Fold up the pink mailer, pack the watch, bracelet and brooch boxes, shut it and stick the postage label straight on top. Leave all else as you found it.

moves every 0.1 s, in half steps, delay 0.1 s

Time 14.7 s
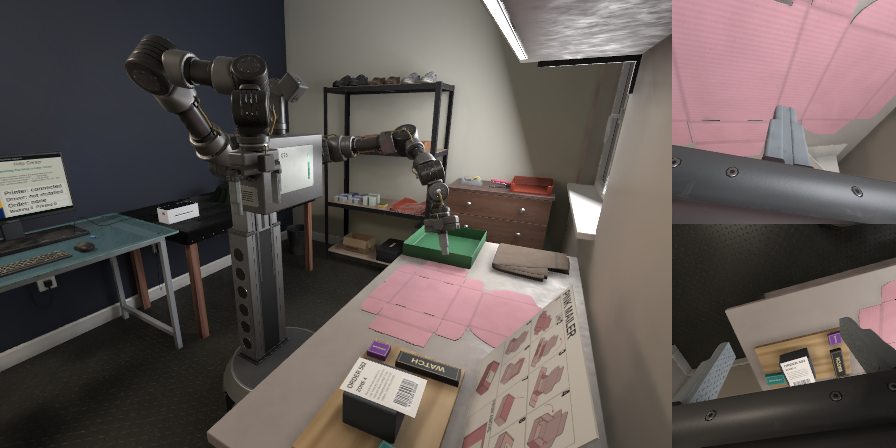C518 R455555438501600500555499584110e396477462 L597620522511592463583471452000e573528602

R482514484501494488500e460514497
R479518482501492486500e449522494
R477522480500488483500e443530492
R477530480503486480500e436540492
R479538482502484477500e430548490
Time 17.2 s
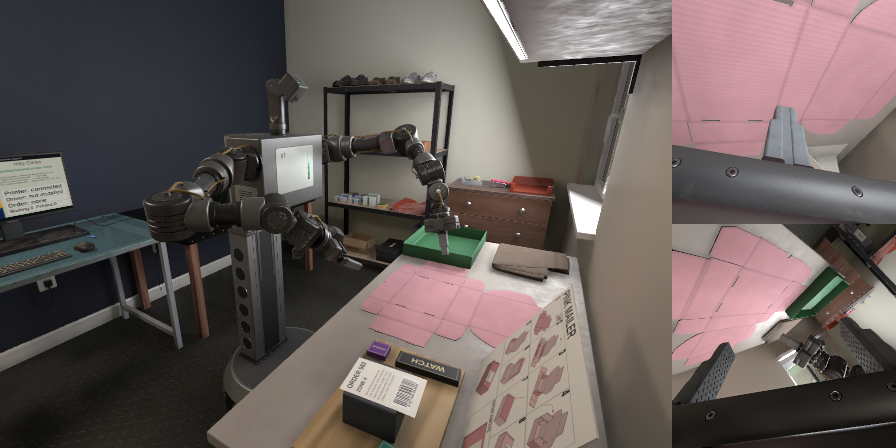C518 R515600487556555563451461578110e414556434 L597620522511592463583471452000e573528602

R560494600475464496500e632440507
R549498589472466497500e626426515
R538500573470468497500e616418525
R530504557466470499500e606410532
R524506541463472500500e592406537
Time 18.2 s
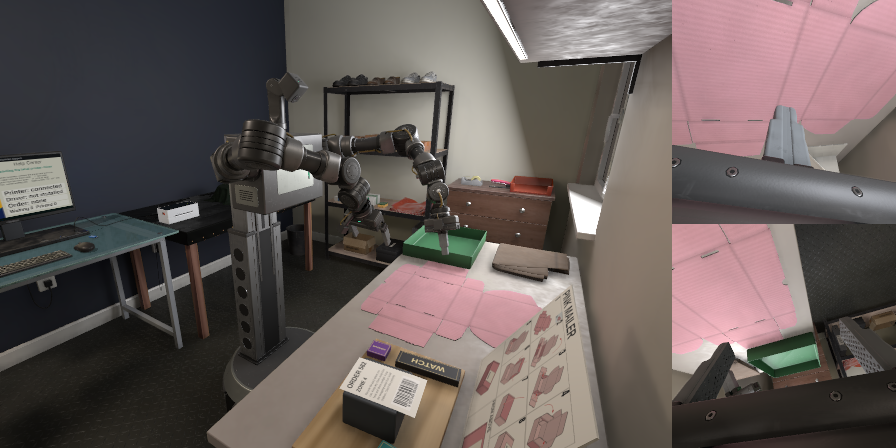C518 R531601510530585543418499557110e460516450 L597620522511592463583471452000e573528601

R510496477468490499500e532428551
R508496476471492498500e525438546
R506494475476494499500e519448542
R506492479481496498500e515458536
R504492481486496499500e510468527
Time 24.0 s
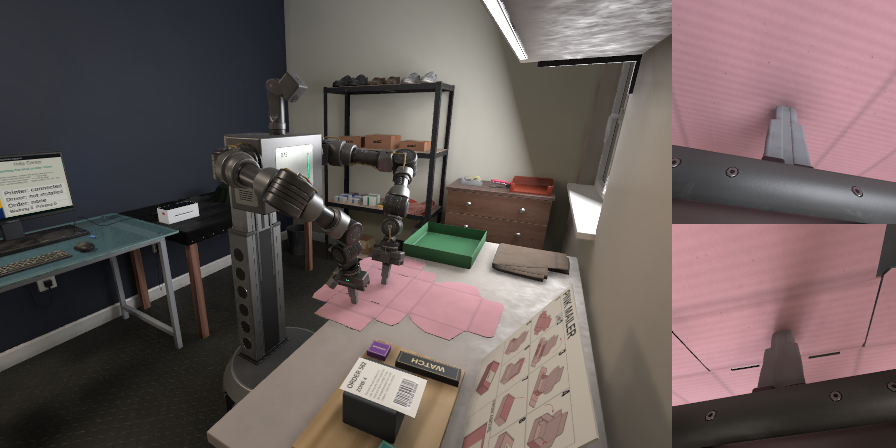C518 R517656502514596522415500553000e472550453 L546655534487597477585499448000e572552598

hold
R502510497
hold
hold
R477488528 L496512502
R451468558501502496500
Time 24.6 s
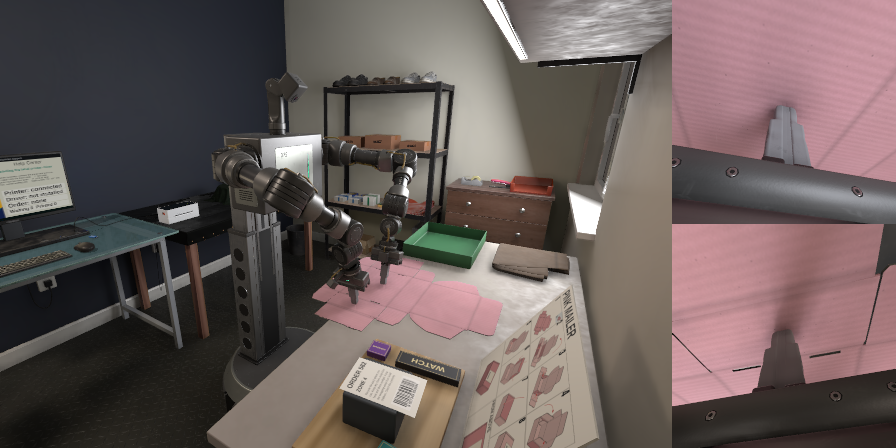C518 R517656502514597522415500553000e472550453 L545656535487597477585499448000e572552598

R441464586503502482500 L498514503
R446478592507504470500e478526486
R452494594509504464500
R457500590510504460500
R460502590510504460500
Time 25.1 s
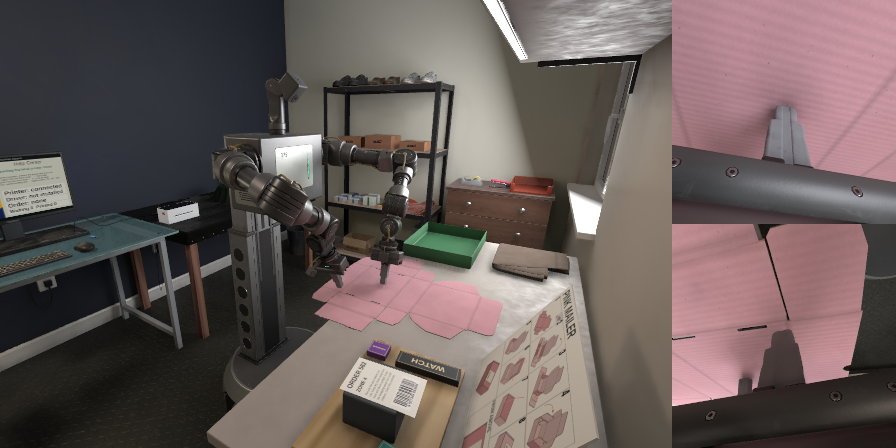C518 R504650523533591526418514555000e468554451 L545656535487597477585499448000e572552598

R461502588510504460500
R468502573508504466500
R473502560507502470500
R480500550506502475500e346656532
R484512548506502475500e346652562
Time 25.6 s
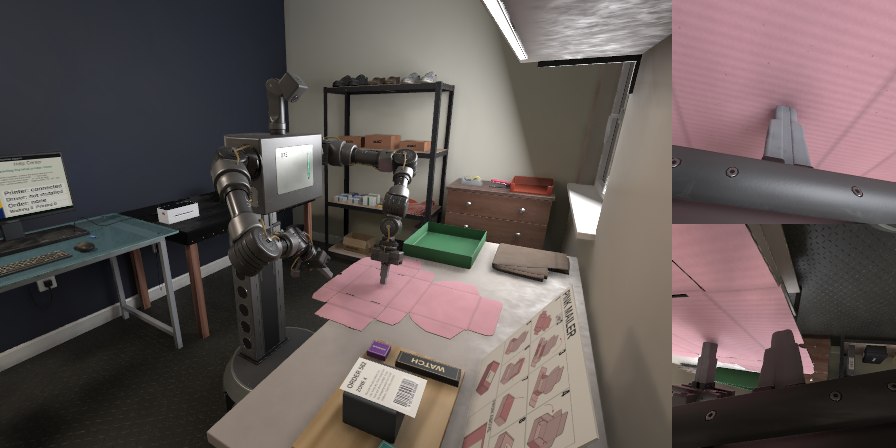C518 R494650544559574531427534559000e440595453 L545656535487597478585499448000e572552598

R496530552505504474500e355646591
R511552546502504474500e384618598
R531570528e446570569
R544560508503504492500e504522528
R542512494511506506500e540486487
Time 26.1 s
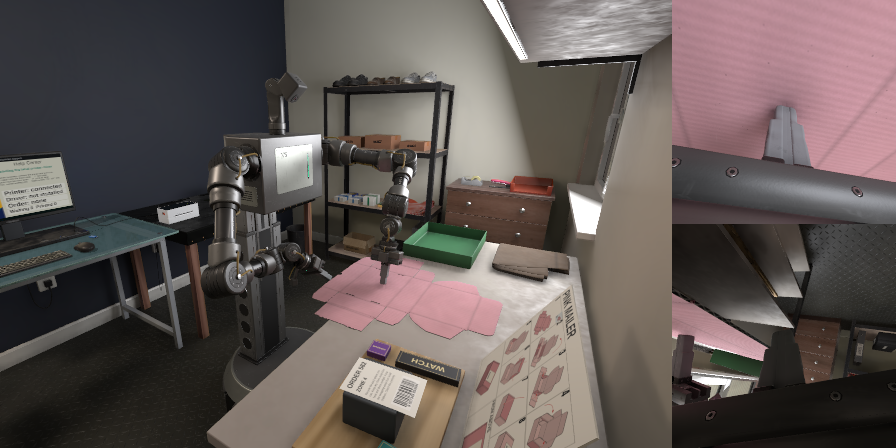C518 R496661553570564531433542561000e420617469 L545656535487597477585499448000e572552598

R527466490521510516500e556460462
R518446489523514522500e573440450
R520446487521516526500
R525450486517518528500
R530454480514520528500
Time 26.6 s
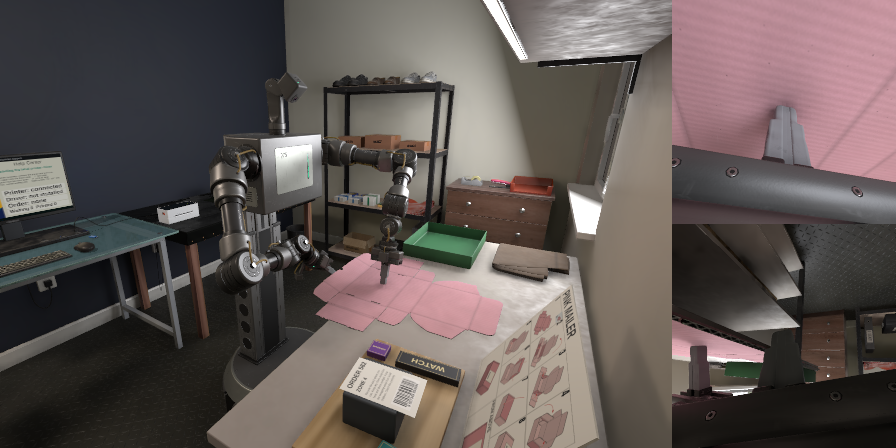C518 R501653551563569535435521573000e434608462 L545656535487597477585499448000e572552598

R536458472511522528500
R542462467510526527500 L495514504
R546468462507530528500
R547476460508532526500
R550482457510532523500
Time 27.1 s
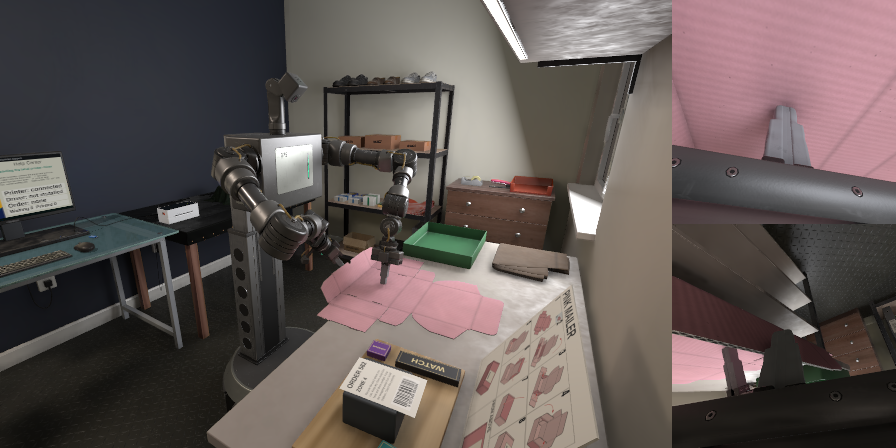C518 R510643544552580530451499587000e470574458 L545656535487597477585499448000e572552598

R550490457514534521500
R552502457517534518500e503468490
R553514460516532515500
R552528461514524511500
R545536464511518508500
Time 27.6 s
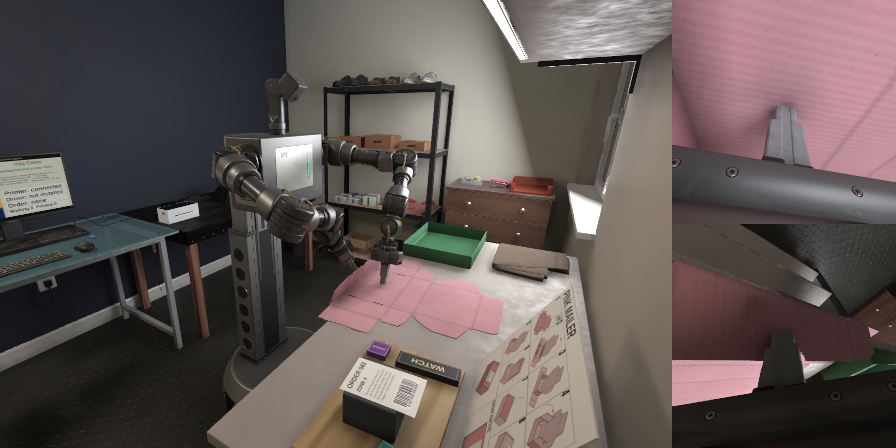C518 R522643536548583529476481595000e471568457 L545656535487596477585499448000e572552598

R529528472
R514514485502506501500
hold
hold
hold
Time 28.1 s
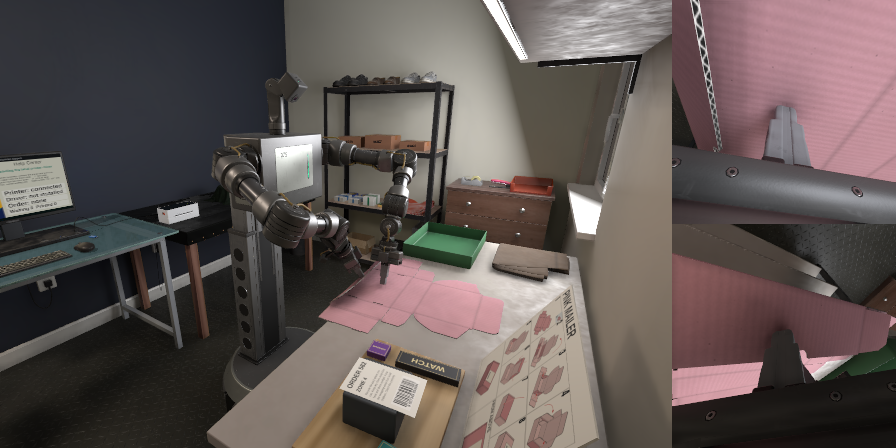C518 R525646534547583530480477595000e469571456 L545656535487596477585499448000e572552598

hold
hold
R472484504502506504500
R439462514510510507500e496474489
R419444512516520509500
